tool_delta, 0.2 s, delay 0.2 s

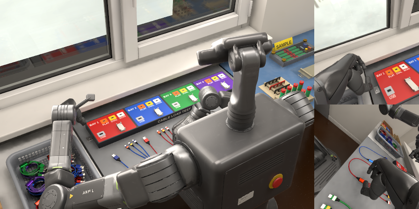R 107 1129 1016, 0 100 0, -85 0 -53, 12, tips 17 28 106, 17 67 107, 6 43 74, -10 40 66, -21 39 60. L -279 1055 1111, 29 91 31, 51 13 -85, 13, tips 17 -27 106, 17 -67 108, 6 -43 75, -10 -40 66, -22 -39 60. Base. Camera 1160, 0 67 75, 100 0 0

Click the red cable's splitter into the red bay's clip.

R499498525500500499501t500500500i500500500m500500500r500500500l500500500 L500500500500500500501t500500500i500500500m500500500r500500500l500500500 B500500500
